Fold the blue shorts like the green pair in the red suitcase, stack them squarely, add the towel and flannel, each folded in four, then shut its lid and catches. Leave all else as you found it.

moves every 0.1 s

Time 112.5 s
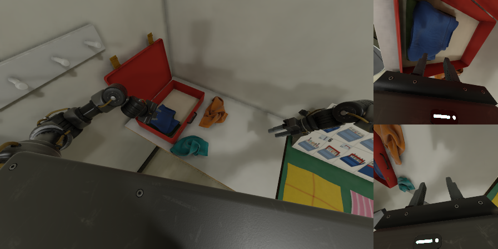C558 R614656335453587516585549481050e650567267 L459653365526586544543449574040e383604313 E510558

R467497523505510486500 L536496496497500501500e530484536
R467496523505510486500 L537497496497500502500e533482536
R467497522504509487500 L538498495497500502500e537479536
R468499522503509488497 L539499494496500502500e541480533
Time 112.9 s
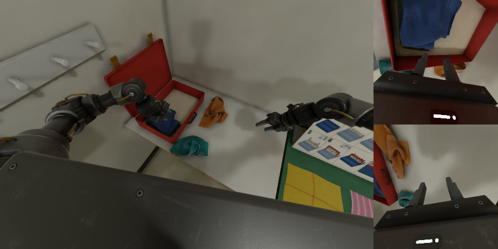C558 R602655343471592526589536473050e647568273 L472652363524588541544452576040e396598327 E510558

R468501521500508489497 L540500492494500503500e546477533
R468501521498507491500 L542501491493501504503e550475531
R469502521497506492500 L542503490493500504500e552474527
R470502521497505492500 L542504488492500504504e554474523
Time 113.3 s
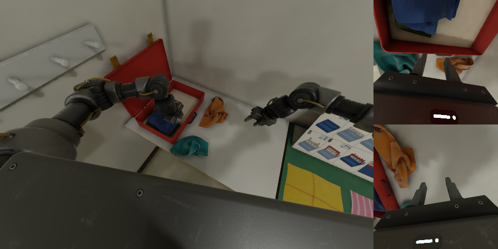C558 R588655353487596526590522462047e636569288 L491653359519593533547462580044e415588339 E510558

R470502521497506491500 L544504487492500504500e557470520
R471502521497506491497 L544505487493500504500e558470515
R471502522497506491500 L546505486493500504500e560469510
R473503521496506492500 L545506486493500504500e561473504
